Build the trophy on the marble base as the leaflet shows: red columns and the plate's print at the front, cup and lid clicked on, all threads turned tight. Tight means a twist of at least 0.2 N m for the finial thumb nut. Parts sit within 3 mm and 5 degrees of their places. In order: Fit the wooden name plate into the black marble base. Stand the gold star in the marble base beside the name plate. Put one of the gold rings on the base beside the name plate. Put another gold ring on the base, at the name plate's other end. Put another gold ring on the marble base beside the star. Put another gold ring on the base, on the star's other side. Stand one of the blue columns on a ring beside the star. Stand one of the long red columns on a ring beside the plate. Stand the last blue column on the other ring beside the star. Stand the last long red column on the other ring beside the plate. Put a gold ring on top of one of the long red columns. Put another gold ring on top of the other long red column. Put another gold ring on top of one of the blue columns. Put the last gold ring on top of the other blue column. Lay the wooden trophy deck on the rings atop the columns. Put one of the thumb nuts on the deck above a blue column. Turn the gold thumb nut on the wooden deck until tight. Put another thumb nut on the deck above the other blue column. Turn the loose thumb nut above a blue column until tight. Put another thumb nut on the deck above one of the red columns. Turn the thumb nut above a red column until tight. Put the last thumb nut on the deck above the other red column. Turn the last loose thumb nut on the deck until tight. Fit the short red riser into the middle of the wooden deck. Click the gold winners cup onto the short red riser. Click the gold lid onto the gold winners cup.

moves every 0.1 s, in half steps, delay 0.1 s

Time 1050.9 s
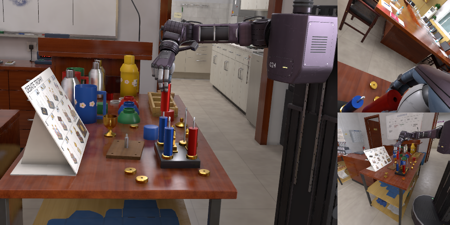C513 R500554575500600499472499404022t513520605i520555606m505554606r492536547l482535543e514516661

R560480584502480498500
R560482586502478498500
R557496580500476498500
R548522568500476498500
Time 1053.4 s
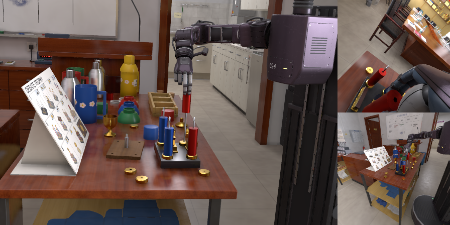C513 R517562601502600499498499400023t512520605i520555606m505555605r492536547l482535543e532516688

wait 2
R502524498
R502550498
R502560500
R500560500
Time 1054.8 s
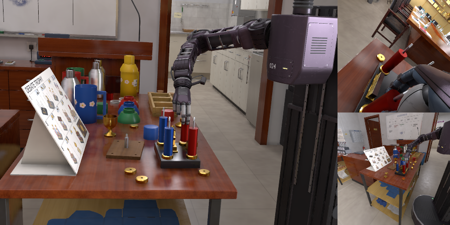C513 R517589601502600499498499400023t513520605i521556606m505555606r492536547l482535543e531524685

Rt500497500i500503500m500503500
Rt500495500i500505500m500505500
Rt500491500i499511500m500511500r500500503l500500501
Rt500495500i499508500r500499503l500498505
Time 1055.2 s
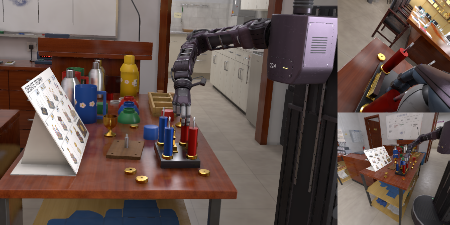C513 R517589601502600499498499400029t513516605i521559606m505558606r492536547l482535543e530524685

Rt500498499i499504499m500505499r500498506l500499503
Rr500500503
Rt500501500r500500503l501499502
Rl501499503
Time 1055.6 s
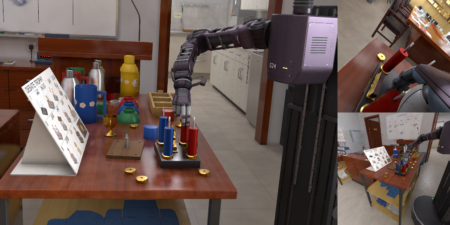C513 R517589601502600499498499400042t513512604i520566605m506566605r492534552l482534546e530524685

hold
Rr500500502
Rl500500501
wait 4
R500498498
hold
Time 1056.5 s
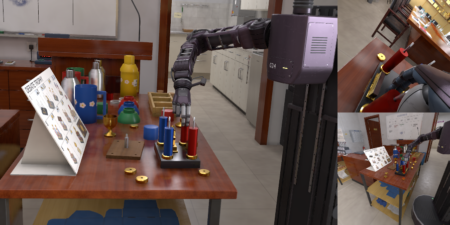C513 R517589601502600499498499400041t513512605i520566605m506566605r492534555l482533550e530524685

hold
R502500498
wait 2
R502454498
R503410495500502500500t500499500i500501500m500501500
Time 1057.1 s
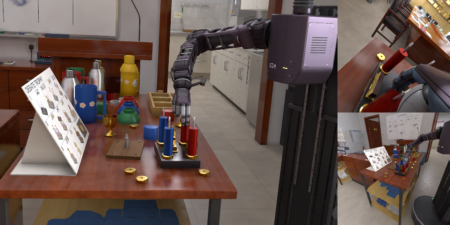C513 R517589601502600499498499400041t513512605i520566605m506566605r492534555l482533550e530524685

R506396487500508500500
R510410469500514500500i500501500m500501500
R518444437500518500500t500499500
R524474407500522500500t500499500i500501500m500501500
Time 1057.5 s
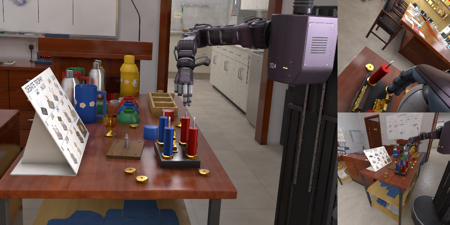C513 R518569597501600499490499400043t513512605i520567605m506567605r492534555l482533550e530519686

R530494392500524500500
R531498392500524500500t500499500i500501500m500501500e438524394
R532500394500524500500
R532502394500524502500t500499500i500501500m500501500
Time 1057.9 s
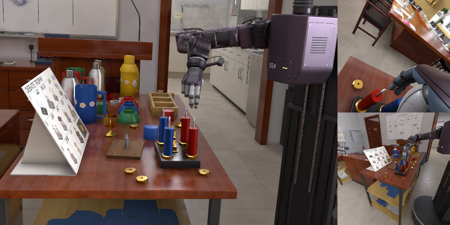C513 R524567575501600499474500403044t513511605i520568605m506568605r492534555l482533550e518524667

R530514396500524502500t500499500e468524372
R530532404500526500500t500498500i500502500m500501500e478508380
R522560428500528500500e491508402
R515586454500528502500m500501501e502526430
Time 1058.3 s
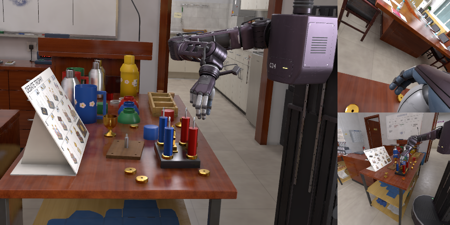C513 R530572554501600500457500410047t512509605i520569605m506569605r492534555l482533550e511528640

R508604478500526502500e514550456
R505610493500524502500t500499500i500501500m500501500e522568479
R502612502500524502500e529576490
R503606504500522500500e529570494
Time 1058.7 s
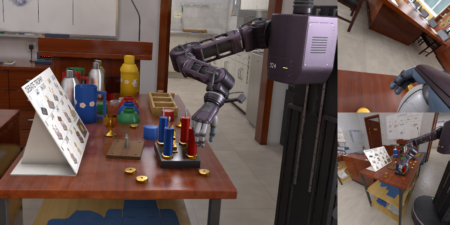C513 R531593550500600500441500420049t512508605i520570605m506570605r492534555l482533550e513537629

R503568504500514500500
hold
hold
hold
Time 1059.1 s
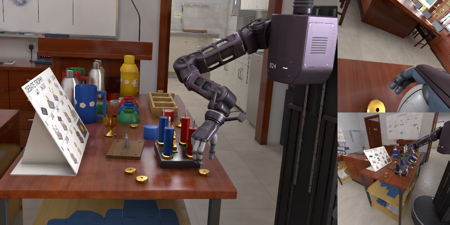C513 R532605550500600500434500425050t512508605i520571605m506570605r492534555l482533550e517546628

R500500500
R500504500
R500526500
R502548500
R502550500
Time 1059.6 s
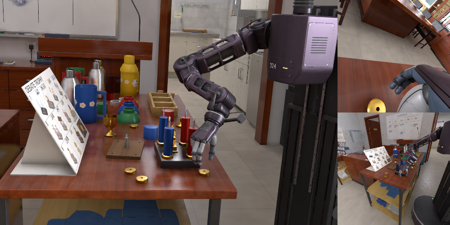C513 R531607550500600500434500425050t512508605i520571605m506570605r492534555l482533550e518547628

R502538500
R502522498
hold
hold
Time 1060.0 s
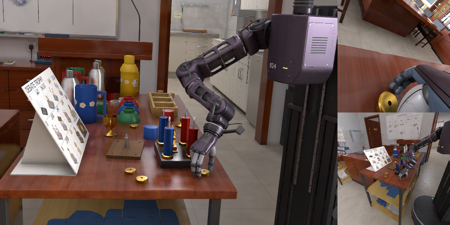C513 R531615550500600500434500425050t512508605i520571605m506570605r492534555l482533550e520552628

Rt500505500i500494500m500495500
R502500500
Rm500495500
Rt500504500i500495500m500495500
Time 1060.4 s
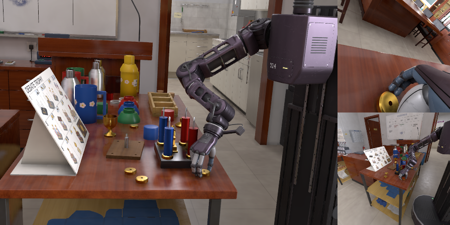C513 R531615550500600500434500425041t512512605i520566605m506566605r492534555l482533550e521552628

Rt500504500i500495500m500495500
Rt500504500m500495500
Rt500505500i500496500m500495500
Rt500501500i500496500m500495500
Rt500502499i500501500m500499500
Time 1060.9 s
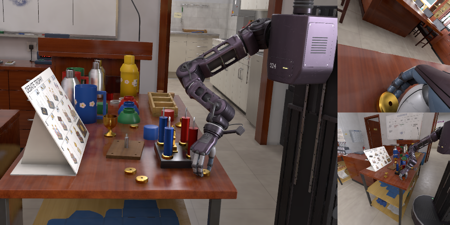C513 R531615550500600500434500425034t512514605i520561605m506560605r492534555l482533550e521552628

Rt501508499i500499500m500498499r500500499
Rt501513497i499497499m500497498r500500497l500500498
Rt501513498i499495499m499495498l501500498
Rt500513498i499493499m499493498l501500498
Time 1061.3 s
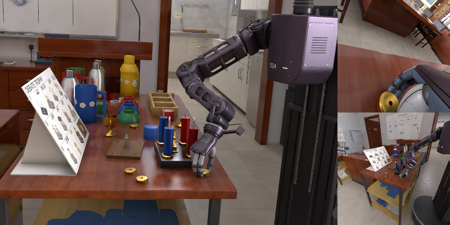C513 R531615550500600500434500425031t513516604i520561605m506560605r492534553l482533549e521552628

Rt500512498r499500498l501500498
Rr499500498l500500498
Rr500500498l500500498
hold
Rr500500498l500500498
R502494500
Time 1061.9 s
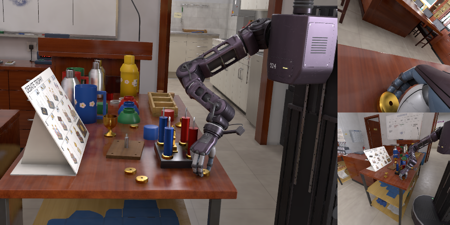C513 R531615550500600500434500425031t513516604i520560605m505559605r492534550l482533546e521552628

R502484500500498500500
R502466498500496500500r500501498l500501499e485476499
R502446498500494500500t500508499i500496499m500495499e480464500
R502428500500492500500e476454503
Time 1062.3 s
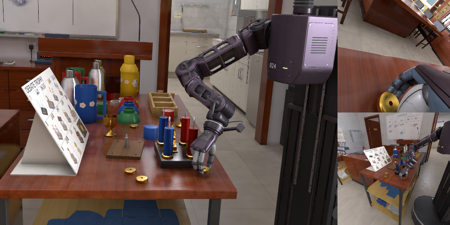C513 R531612550500600500435500424031t513516604i520560605m505559605r492534548l482533544e519550628

R502412500500488500500r500501499l500501500
R502404500502484500500t500510498
R502404498502484500500t500511498i499495499
R500404500500484500500t500512498m500494498l500501499e477432509
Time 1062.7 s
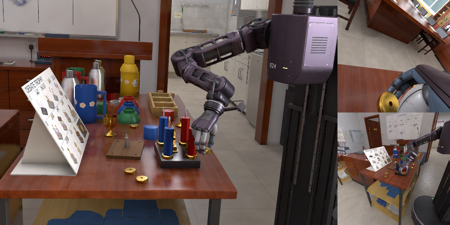C513 R531595550500600500442500419031t512516605i520560605m505559605r492536547l482534543e514539629

R497404507500484500500t500513498i499494499
R490414522500482500500
R478432545502480500500i500494499
R468460564500480500500
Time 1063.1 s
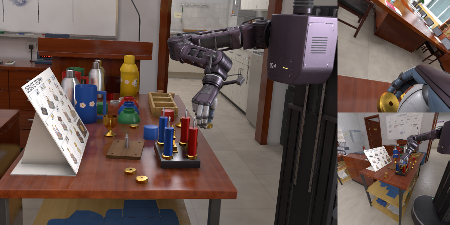C513 R530575552500600500452500412031t512516605i519560605m505559605r492536547l481535542e510525634

R462488577500482500500
R470502563500488500500
R484502532t501511498i499495499
Rt501509498i499496499m500495498
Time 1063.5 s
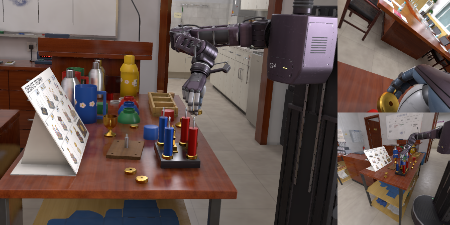C513 R523570567500600500463499407031t512516605i520559605m505559605r492536547l481535542e512520653

hold
hold
R502512500m500496499
R502522500502500500500e500506498
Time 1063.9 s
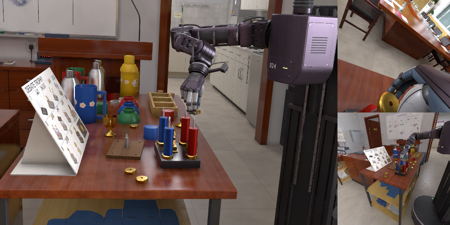C513 R522571567500600500464500407031t512516604i520560605m505559605r492536547l481535542e512519654

R502522498e499506496
R501516496e500506498
R504510497
hold
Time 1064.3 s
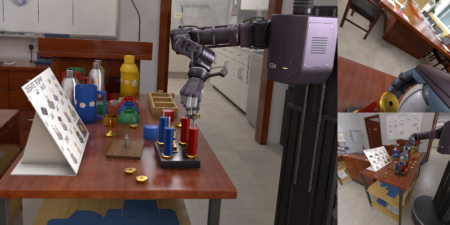C513 R522575567500600501464501407031t512516604i520560605m505559605r492536547l481535542e512521653

hold
hold
R502504500
R502510500
R502512500
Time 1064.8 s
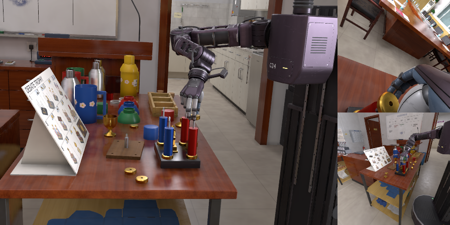C513 R522575567500600501464501407031t512516604i520560605m505559605r492536547l481535542e512521653

R502512500
hold
hold
hold
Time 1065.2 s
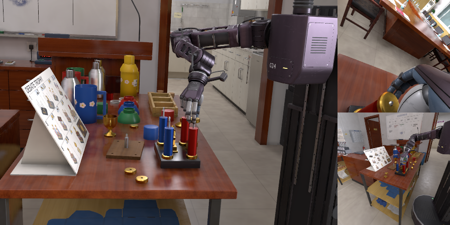C513 R522578568500600501464501407031t512516604i520560605m505559605r492536547l481535542e512523653

R502510498
R502520498
R502524500
R502520500t500507499i500497499m500496499
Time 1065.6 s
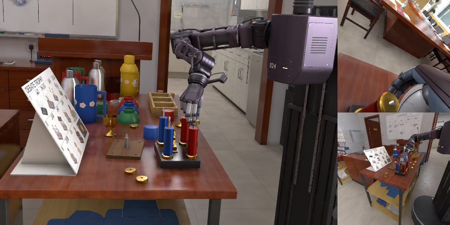C513 R522580567500600501464501407031t512516604i520560605m505559605r492536547l481535542e512524653

R502514500t500502500i500499500m500499500
Rt500499500i500501500m500501500
Rt500497500i500503500m500503500
Rt500495500i500505500m500505500
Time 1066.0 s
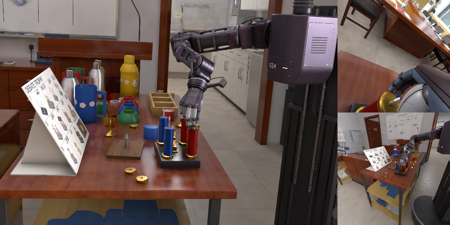C513 R522583567500600500464500407033t512515604i520560605m505560605r492536547l481535542e513526653

Rt500492500i500509500m500510500r500500503l500499503
Rt501496500r500499503l500499502
Rr500498506l501498505
Rr500500504l501499502
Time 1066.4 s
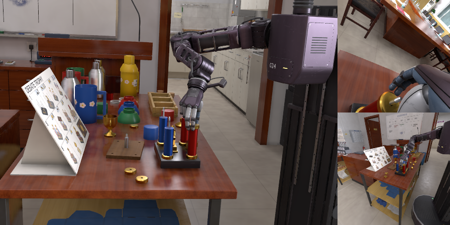C513 R522583568500600501464501407048t512508604i520569605m505569605r492535549l481534544e513526653

Rr500500503l501498503
Rr500500502
Rl500500501
Rr500500502l500500501
Rr500500501
Rl500500501
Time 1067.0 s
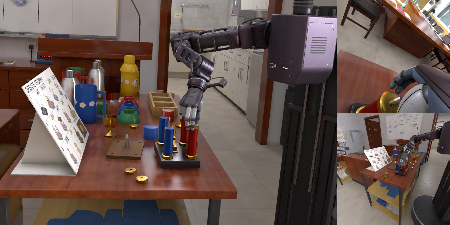C513 R522583568500600501464501407049t513508604i520570605m505571605r492534555l482532549e513526653

hold
R502474498l500501501
R502432498
R495408507500504500500
R484410522500506500500e502438532
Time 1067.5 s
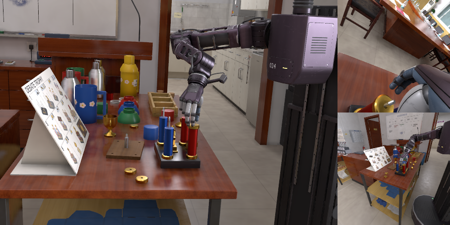C513 R522577567500600500464500407049t513508604i520570605m505571605r492534555l482533550e512523653

R466442544500508500500
R445480564500508500500
R436512576500508500500
R434526580500508500500
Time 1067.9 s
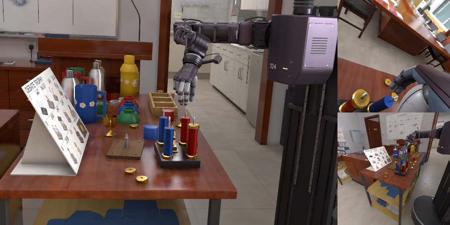C513 R516564574500600500459500409049t513508604i520570605m505571605r492534555l482533550e515514664

R436530580500508500500
R434530580500508500500
R434528580502508502500e536496548
R439528582502508502500e533492540
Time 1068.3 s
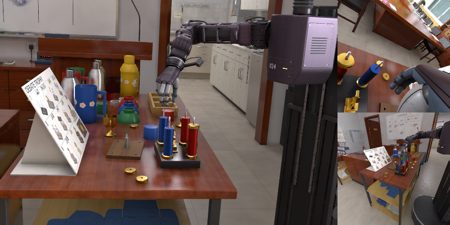C513 R500570593500600500453500412049t513508604i520570605m505571605r492534555l482533550e524515679

R441530583500508500500
R444530587500508500500
R447532590500508502500
R450532589500508502500
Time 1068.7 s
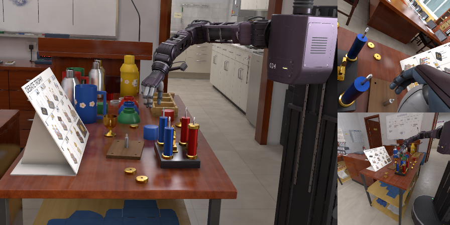C513 R487577611501600500448500414049t513508604i520570605m505571605r492534555l482533550e530515687

R455532593502508500500
R461532593502506500500
R466532594500506502500
R470532598500508502500
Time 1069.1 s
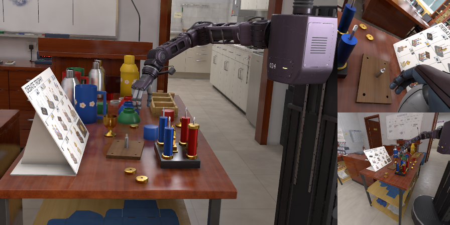C513 R477584631501600500444500417049t513508604i520570605m505571605r492534555l482533550e535516691

R475532599500508502500
R479532600502508500500
R481532598502506500500
R481536600500506502500
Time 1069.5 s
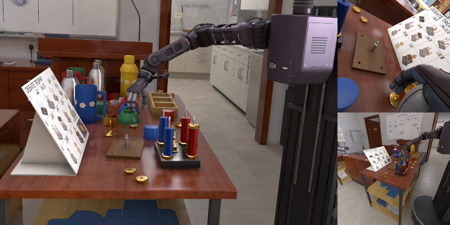C513 R470591652500600500439500421049t513508604i520570605m505571605r492534555l482533550e538518693

R483544589500508502500
R486560574502508502500
R491556549502506500500
R496530521
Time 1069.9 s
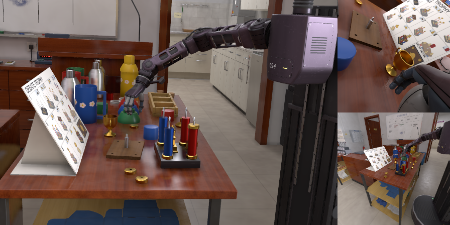C513 R466601671500600500435500424049t513508604i520570605m505571605r492534555l482533550e536523691

hold
hold
hold
R500524498
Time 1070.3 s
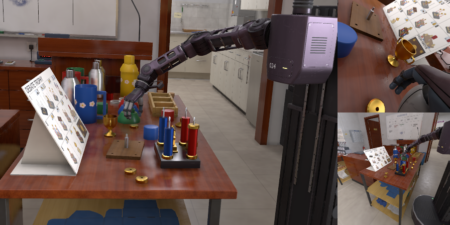C513 R466605674500600500434500425049t513508604i520570605m505571605r492534555l482533550e535526689

R500548498
R501552496
R502538498e498538480
R504520497
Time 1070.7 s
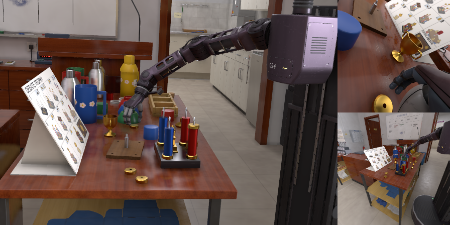C513 R465612674500600500434500425049t513508604i520570605m505571605r492534555l482533550e533531686

hold
hold
Rt500505500i500495500m500495500
hold
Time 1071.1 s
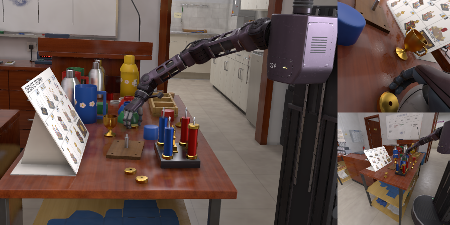C513 R466615674500600500434500425049t513508604i520570605m505570605r492534555l482533550e533534685

Rt500505500i500495500m500495500
Rt500504500i500495500m500495500
Rt500504500i500495500m500495500
Rt500504500i500495500m500495500
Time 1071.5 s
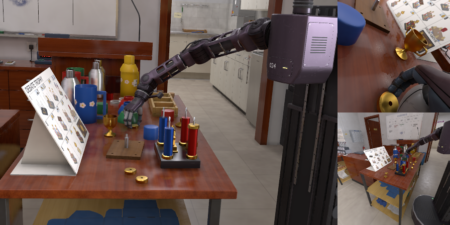C513 R466615674500600500434500425038t513514604i520564605m505564605r492534555l482533550e533534685

Rt500504500i500495500m500495500
Rt500501500i500499500m500499500
Rt500506499i500499500m500498499l500500499
Rt500511498i499497499m500496498r500500497l500500498
Rt501513498i499495499m500494498l501500498
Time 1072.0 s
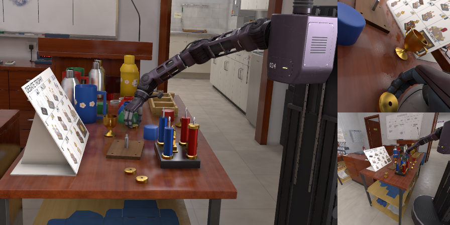C513 R466615674500600500434500425032t513516605i520560605m505561606r492534555l482533550e533534685

Rt501511498l501501498
Rt501512498i500493499m500493498r500500498l501501498
Rr500500498l500500498
Rr500500498l500500498
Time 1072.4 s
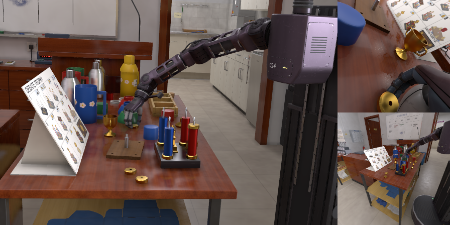C513 R466615674500600500434500425031t513517604i520560605m505560605r492534552l483534547e533534685

hold
R503496495r500500498l500500498
R508488490500498500500
R516474478500494500500
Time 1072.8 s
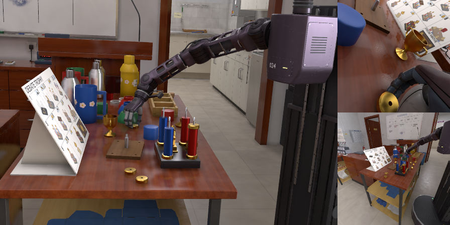C513 R466615673500600500434500425031t513517605i520560605m505560605r492534549l482534545e534534685

R527458462500492500500r499501499l500501499
R538448444500488500500
R549444429500482500500
R555444420500478500500
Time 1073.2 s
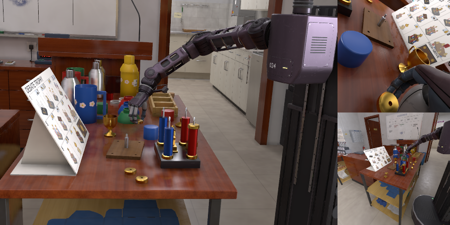C513 R472606665500600501440500420031t513517605i520560605m505560605r491535548l482535543e537526691

R557446417498478500500r500501499l500501499
R557446415498478498500
R557446417500480498500
R557446417500480498500
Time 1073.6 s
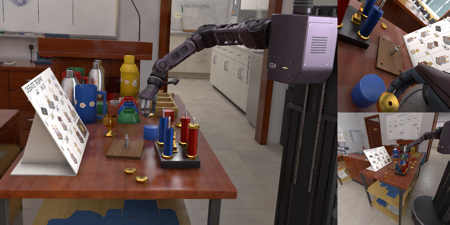C513 R484595648499600500453500411031t513517605i520560605m505560605r491536547l482536543e542518697

R557446417500478498500
R555446416500478500500
R555446416500480500500
R557448417500480498500
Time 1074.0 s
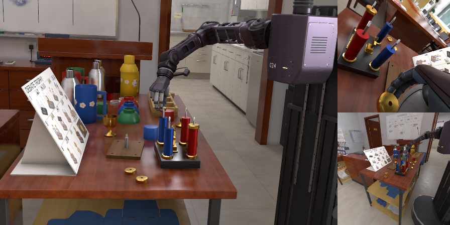C513 R496583631499600501467500405031t513517605i520560605m505560605r491536547l482536543e544515698

R557448417500478498500
R557446415498478498500
R555448416498478500500
R553464420500478500500
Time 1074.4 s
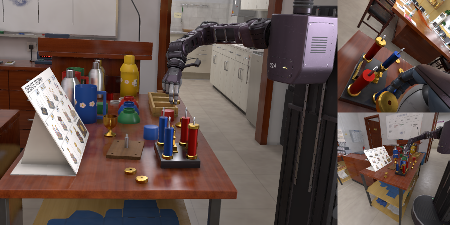C513 R507574616500600501480500402030t513517605i521560605m505559605r491536547l482536543e540516695

R549490429500476498500
R537506448500480498500t502511498i499495499m500496499
R517508474t502509499m500497500
R505502495500496500500
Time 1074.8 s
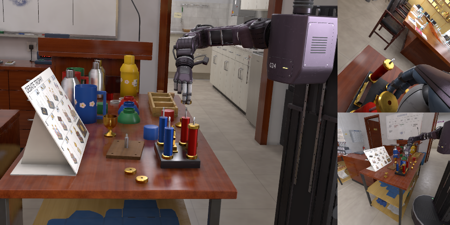C513 R517570601500600500497500400030t513517605i521560605m505559605r491536547l482536543e533520688

R502500500
Rt500509498
R502502498
R500512498
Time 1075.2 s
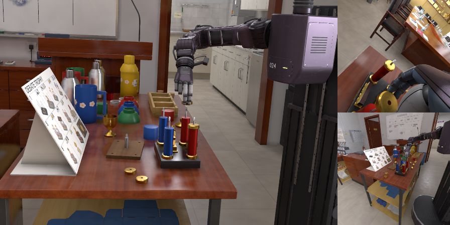C513 R517570601500600500498500400030t514517605i520560605m505560606r491536547l482536543e532520688

R498522498
R498522498
R500516498
hold
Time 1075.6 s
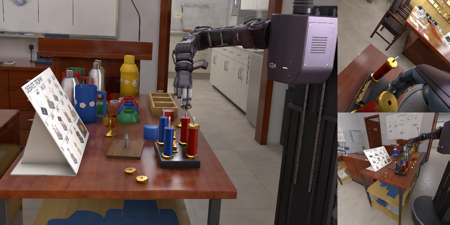C513 R516574601500600500498500400030t513517604i520560605m505560606r491536547l482536543e532521687

hold
hold
R500504498
R500510500
